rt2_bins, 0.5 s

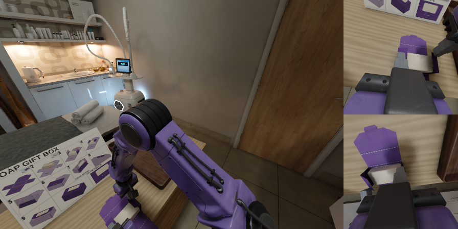R 483 -190 69, 0 0 -100, 8 -100 0, 0. L 424 -76 76, 82 7 -56, 8 -100 0, 0. Base. Camera 109 -67 710, 57 -66 -49, -76 -65 0

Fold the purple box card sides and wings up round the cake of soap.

0 127 138 123 128 128 128 255 128 122 122 128 128 128 255 128 128 128
